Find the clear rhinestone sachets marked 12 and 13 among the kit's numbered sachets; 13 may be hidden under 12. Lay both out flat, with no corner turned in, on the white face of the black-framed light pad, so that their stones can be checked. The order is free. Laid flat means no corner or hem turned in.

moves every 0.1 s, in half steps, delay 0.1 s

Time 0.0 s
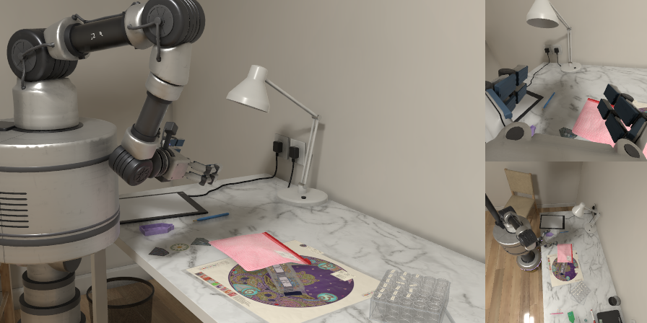C514 R474597639552516584576536446120e466510573

hold
R509506493493500509500
R524516484483496523495
R539526474473498536500
R548534469466500545492
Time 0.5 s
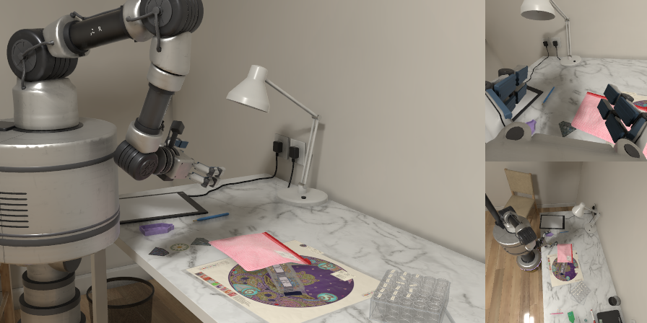C514 R477599637549526583573539445119e465505574

R551538464463508550500
R553538462459514551497
R551536462461522548500
R553534462460530546497
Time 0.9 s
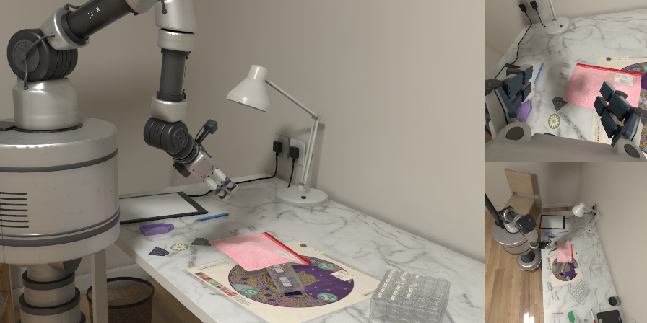C514 R487607630538560570555546430109e461488584

R551536462462536542500
R551534462463542538497
R549534462465546534500
R549532464466550529497
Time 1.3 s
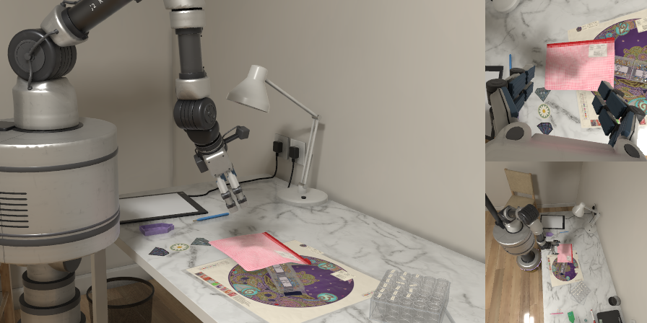C514 R497614622532585542522537410104e459480597

R547532465465552523500
R546532467466556519500
R538526470472550512500
R529520477479540507500
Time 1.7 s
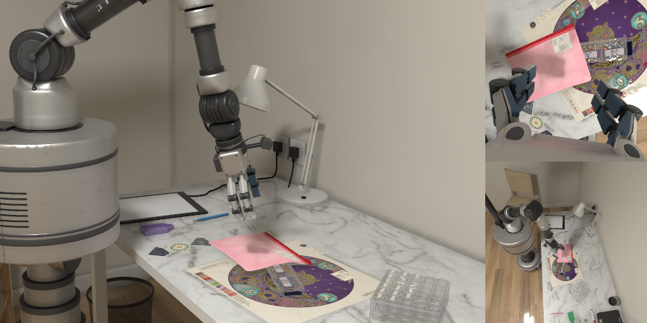C514 R507620615527596511482516403102e461481608

R523516480482530505500
R524514484484528502497
R530516481482534501496
R537520474475546498500
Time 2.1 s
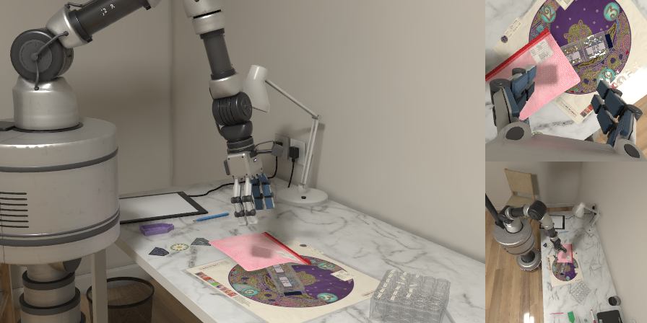C514 R511623611524597494461504408099e464485613

R540524470473556494500
R542526471472558490500
R542526471472560486495
R540524472473558484500
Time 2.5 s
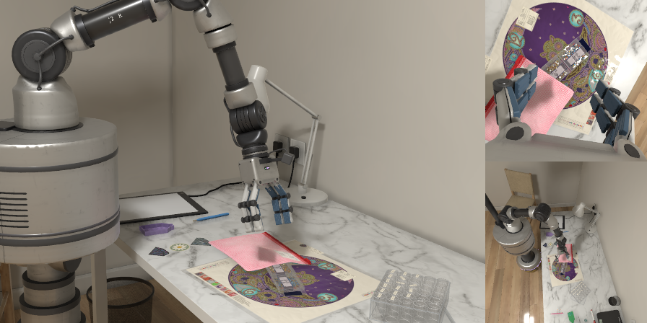C514 R519628606521592468430491430097e469494620

R538524472473558480496
R534522473474554478500
R531522475478548477500
R527518480483540478500
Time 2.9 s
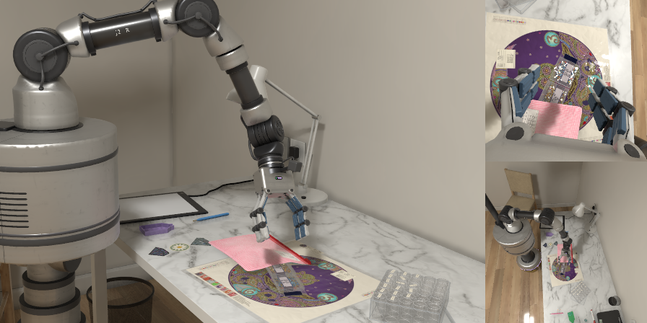C514 R527632600515582445407493464091e473508627

R518514487487528484500
R507506495493514491500
hold
hold
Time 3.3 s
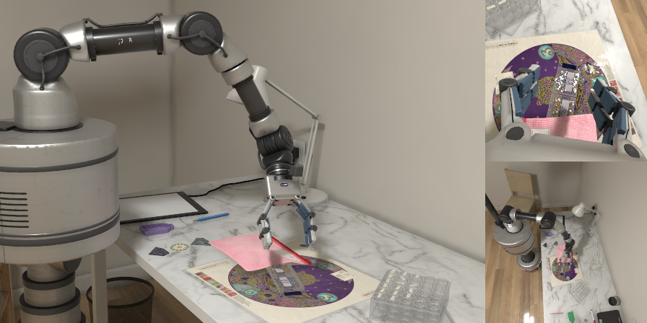C514 R530634598512577437402500480091e475518629

hold
R504512473500500500485
R506522445500500500469
R505532424
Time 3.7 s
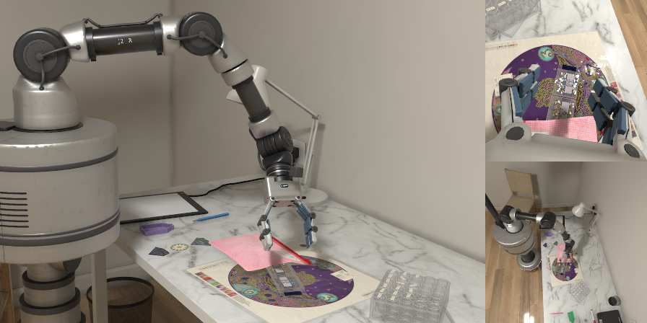C514 R530636595513576437402500480089e475519628

R505532426500500500460
R504534433500500500464
R505538439500500500465
R503542455
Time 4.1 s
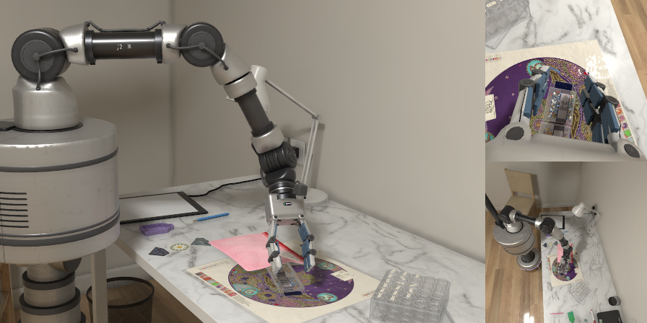C514 R531642581512577437402500480057e477524619

R502540473
R501526492
hold
hold
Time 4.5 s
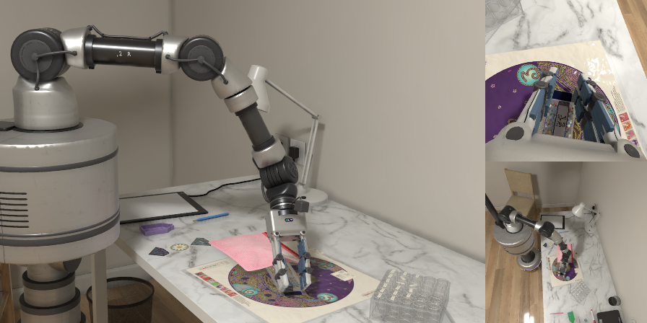C514 R531649576512577437402499481036e477532614

hold
R500500500
R500502500
R500506500
R500510500
R500512500
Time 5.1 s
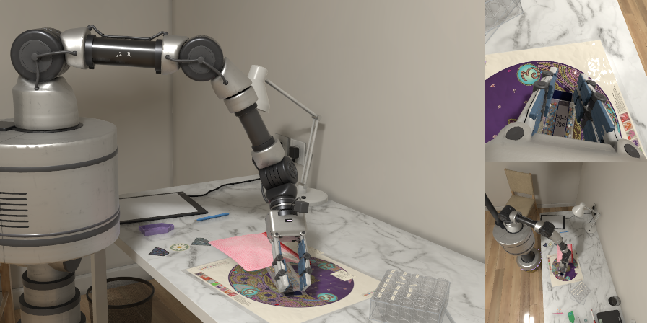C514 R531649576512577437402500480036e477532614

R500512500
R500512500
R500500500
hold
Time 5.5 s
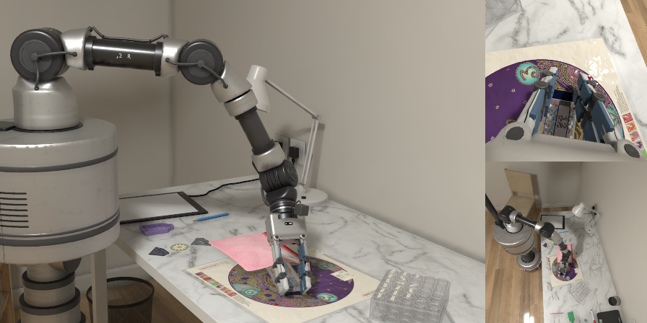C514 R531651576512576437402500481036e477534614

hold
hold
hold
hold
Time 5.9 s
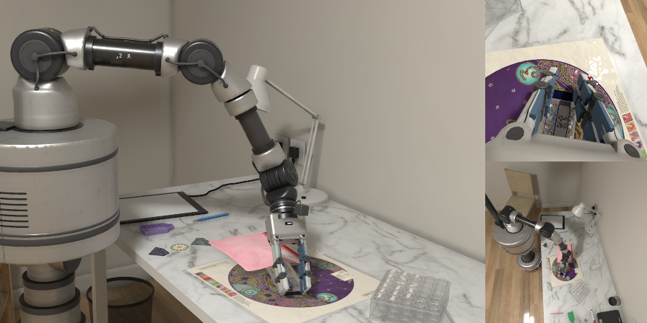C514 R531651576512577437402500480036e477534614

R500500500500500500488
hold
R500502500500502500490
R500504500500502500490
R500504498500500500490
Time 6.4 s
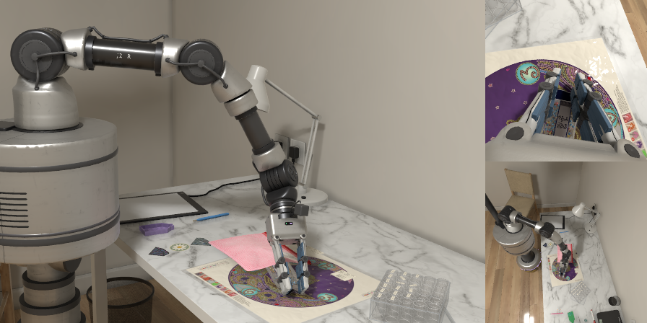C514 R531651576512576437402500481026e477534614

R500504498500500500490
R500502498500500500493
R500502500
R500502500500500500497
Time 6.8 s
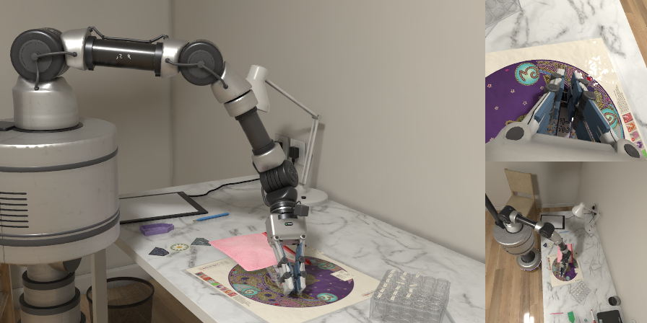C514 R531651575512576437402500481013e477534614

hold
R500502500500500500495
R502502500500500500495
R502502498
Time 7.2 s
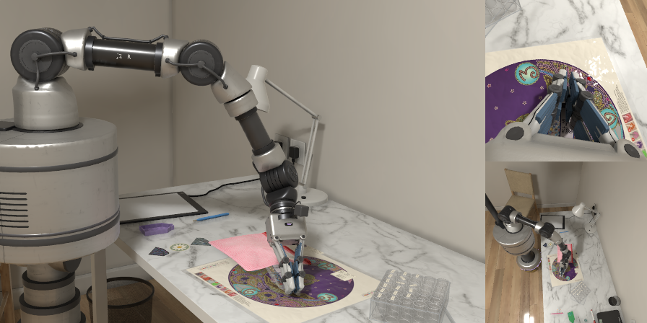C514 R531651575512576437402499481004e477534614

hold
hold
hold
R500496500
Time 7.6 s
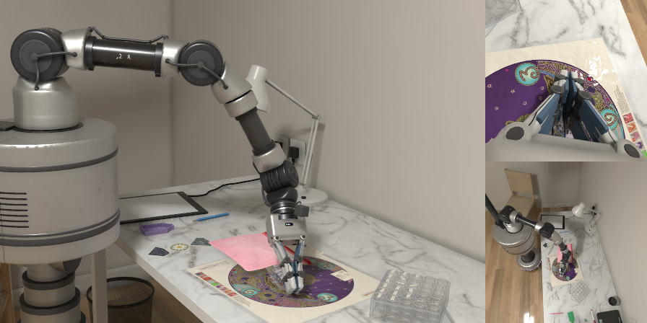C514 R531651575512577437402500481002e477534614

R498480502493500497500
R499460506485500496500
R498450510475500494500
R499448510469500493500
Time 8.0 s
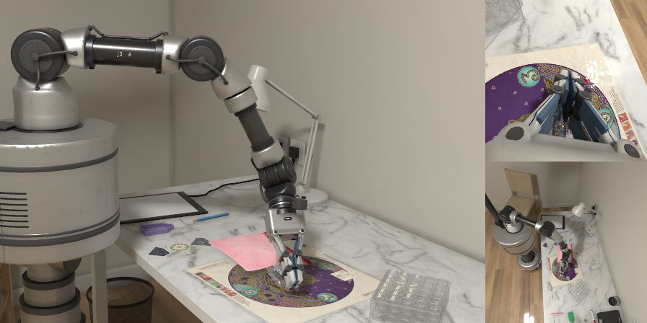C514 R531646576513572432402500481002e477532616

R497452509463500493500
R499452508461500494500
R498454510458500492500
R498452510458502492500
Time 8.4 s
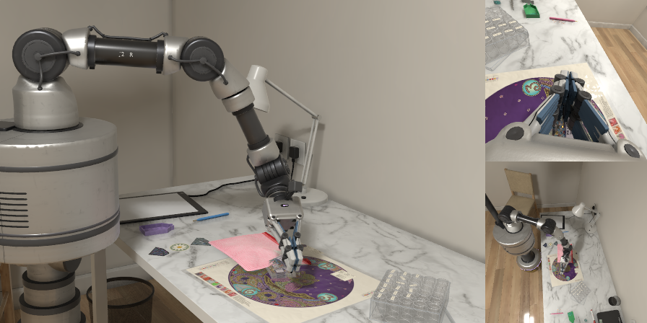C514 R531636578516553417402500481002e477533624

R498452510458502492500
R499448510458500492500
R498444510458500492500
R496436513458500492500
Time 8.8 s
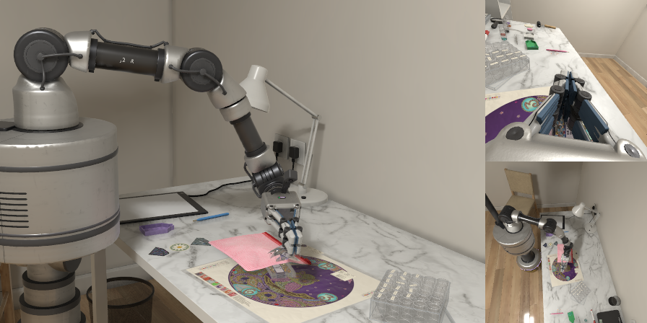C514 R531626580518526405402500481002e475540630

R496422515460500492500
R496408515465500493500
R496392515477500495500
R496386515
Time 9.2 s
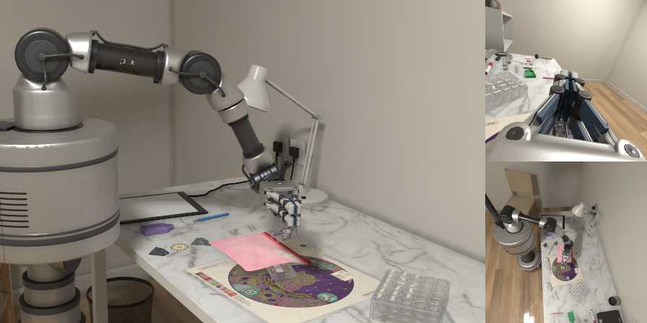C514 R530610583519501402402501481002e474542634

R496380515504502501500
R496380515510502502500
R496382515512502502500
R496384515512502502500
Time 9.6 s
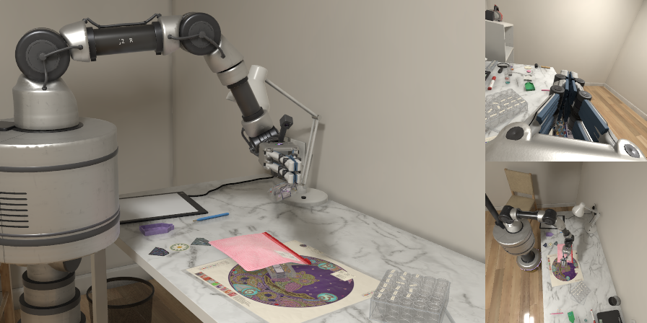C514 R529587586519504402402500481002e473519636

R496384517510502502500
R496388517510502502500
R496402515508500501500
R498420510506500501500
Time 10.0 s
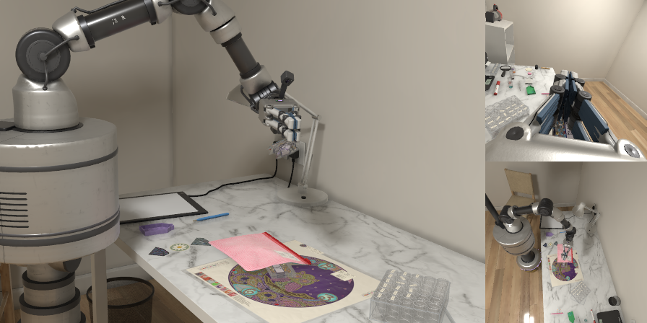C514 R528564589519512403402500481002e466496636

R499456504
R500482502
hold
hold
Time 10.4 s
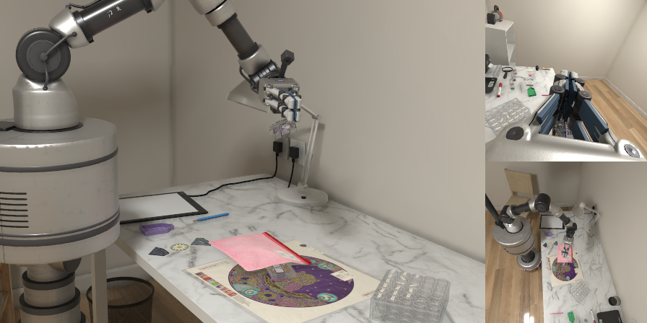C514 R528556590519514403402500481002e462487635

hold
hold
hold
hold
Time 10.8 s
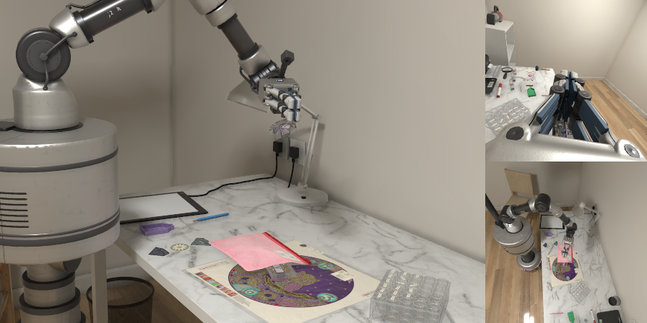C514 R528556590519514403402500481002e462487635

hold
hold
hold
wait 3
R490502526500492500500
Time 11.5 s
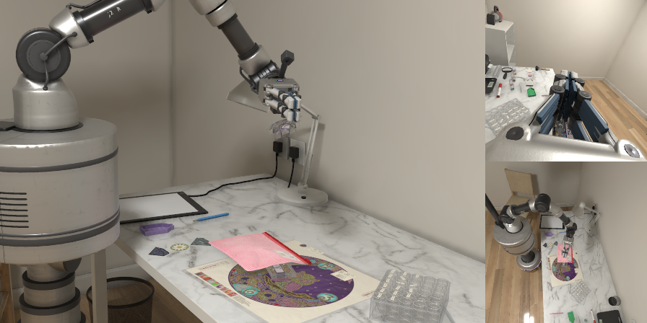C514 R528556590519514403402500481002e462487635

R480504556500484500500
R467504588502474500500
R461504603502470502500
R457506607502468502500
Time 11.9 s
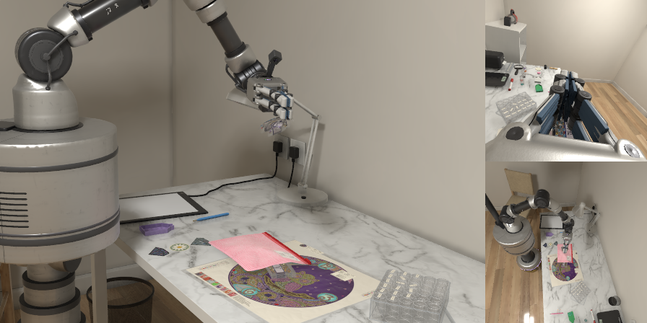C514 R524556602531514406405500469002e458484640

R456508612500466502500
R456508614502466500500
R456506614502466500500
R456506614502466502500
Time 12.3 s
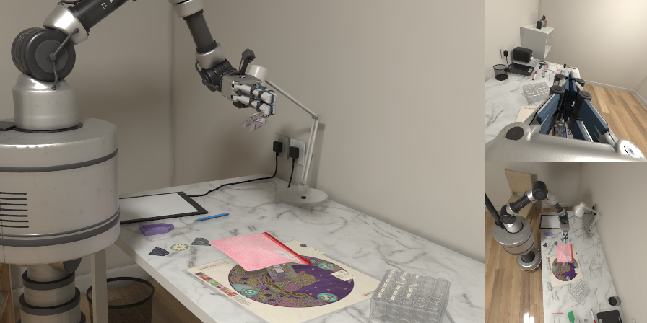C514 R515558625552515416415500447002e448479652

R454506614500466502500
R455508616502466502500
R454510612502468502500
R447514609502468502500
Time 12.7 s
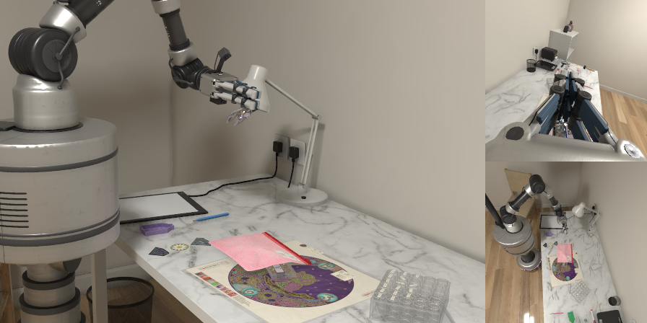C514 R506559647570517431430500429002e436476662

R441518604500470502500
R432524597500472502500
R426530590500474502500
R419536583502476502500
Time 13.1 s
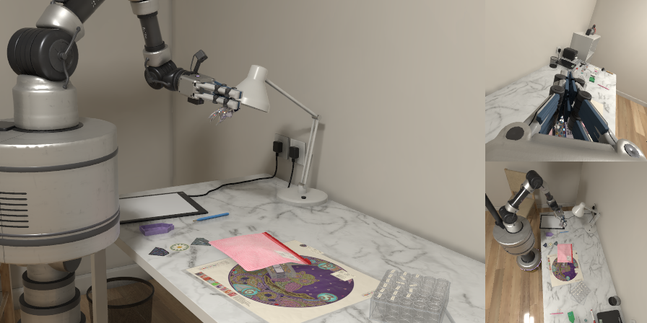C514 R494563668582518446445500416002e425477671

R414538577502478502500
R412540576501478504500
R412540574501478504500
R414540573501478504500
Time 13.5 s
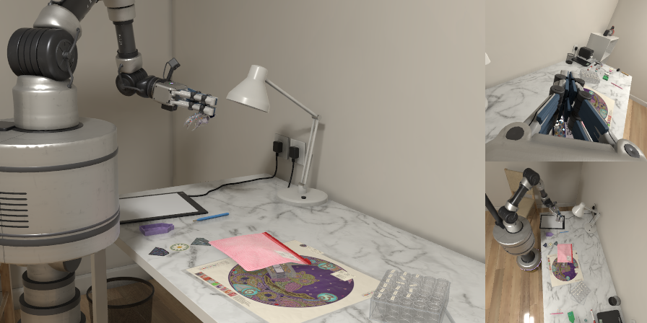C514 R476570683590519460459500409002e412481680

R414542573501478504500
R412542574500480502500
R414540573502480502500
R414540573503480504500
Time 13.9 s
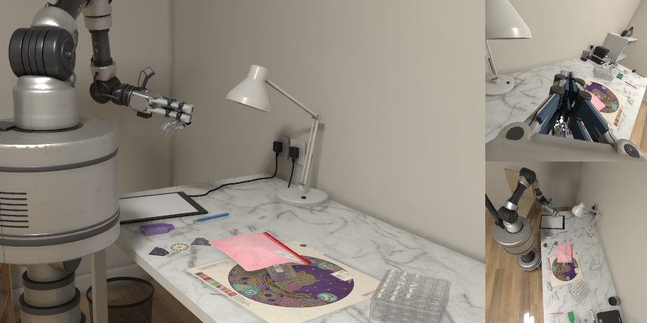C514 R459579698594521474473500404002e398487687

R414542575501478504500
R416550575501478504500
R424560574501478506500
R439574568501480510500
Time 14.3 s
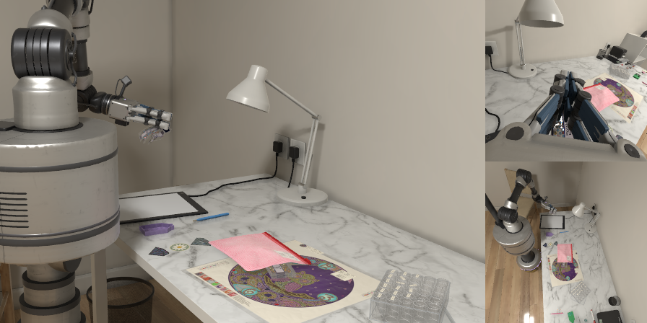C514 R442588713597523488488500401002e384494692

R455588563502482514500
R472600555500486514500
R487602546500488516500
R497590535500490514500
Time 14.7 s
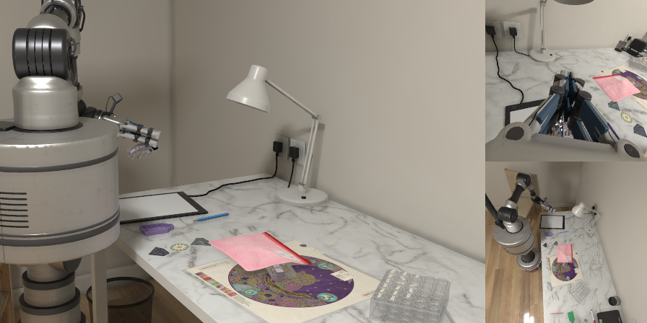C514 R433605725595531498498500400002e377507696

R500570526502492512500
R500540514
R501516506501498504500
hold
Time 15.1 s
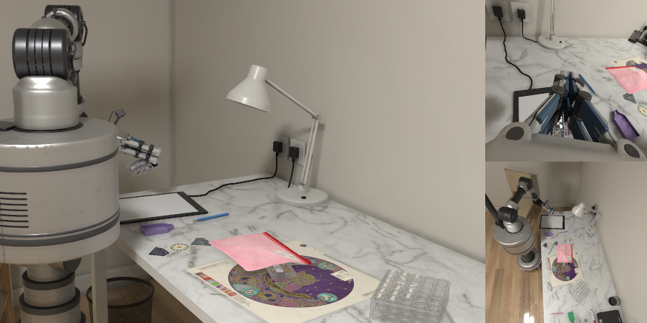C514 R433617729593536502502500400002e377517698

hold
hold
hold
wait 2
R502524500499498510500
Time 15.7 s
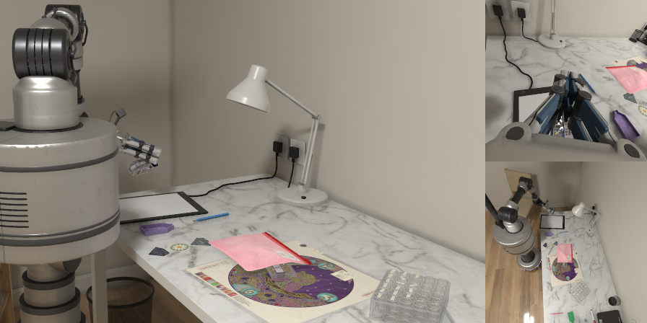C514 R433617729593537503503500400002e377517698

R504548499499498522500
R508568497498500531500
R508572499499500533500
R508574499497498535500
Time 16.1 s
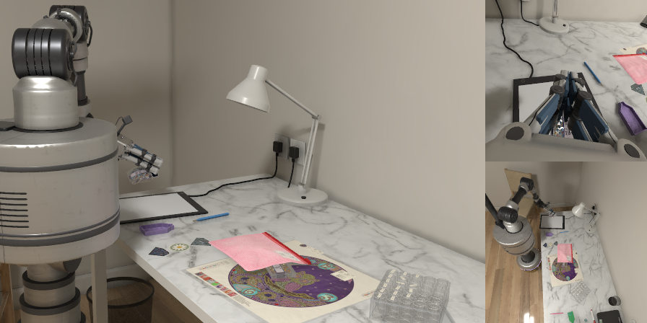C514 R434627729586550503503500400002e380517698

R506574499497498535500
R506570499499500533500
R506566499500500526500
R504554499499498520500
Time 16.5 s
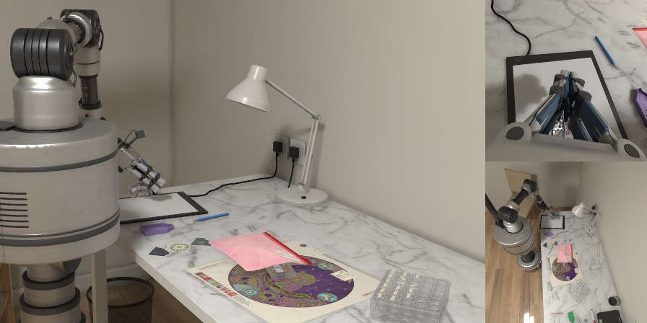C514 R436641729573568502503500400002e388520699

R504540499500498514512
R500518500501500508500
R498504500501500504524
hold
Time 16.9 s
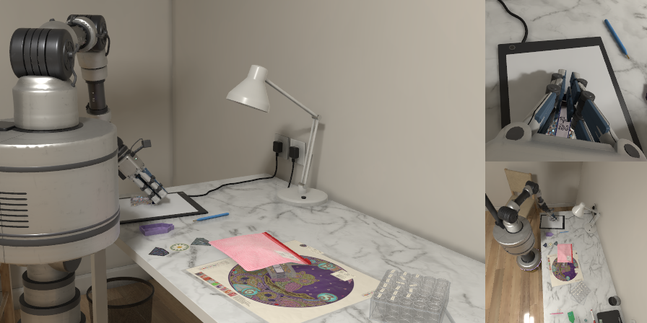C514 R436648729567574502504500400014e392523699

R498494500500500500524
R500492500
R500490500500500500513
R502484500499500506500
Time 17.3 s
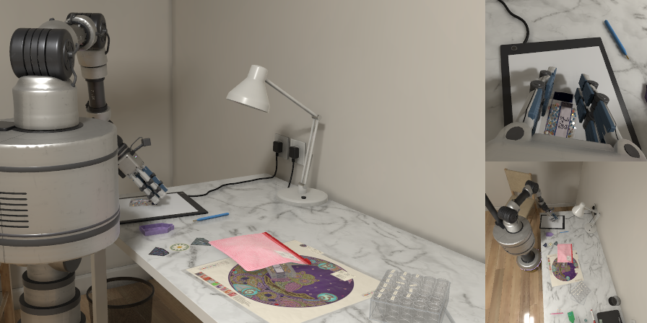C514 R436647729567574503504500400043e392522699

R504478499499500510513
R506470501500500516500
R506468499499500520511
R506472501499500522500
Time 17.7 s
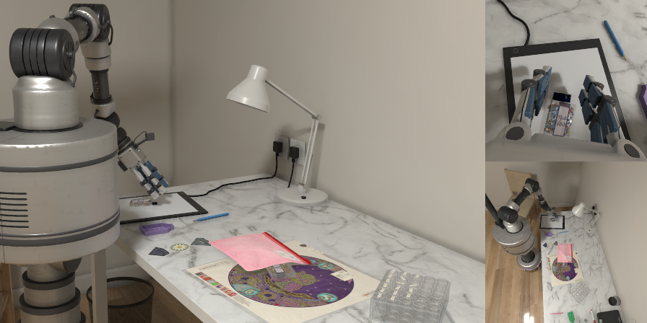C514 R437642729561580503504500400060e395516698

R508480501497500523500
R508488499497500523500
R506490501500500524505
R506492499500500524500
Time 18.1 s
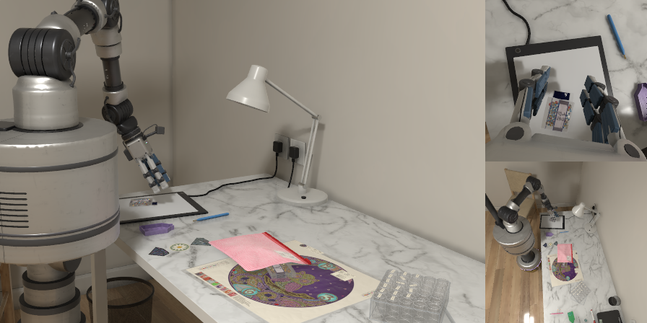C514 R438638729547588502504500400063e401507695

R506492501499500522504
R506492501497502523500
R504492501499502522500
R504494499499500518500
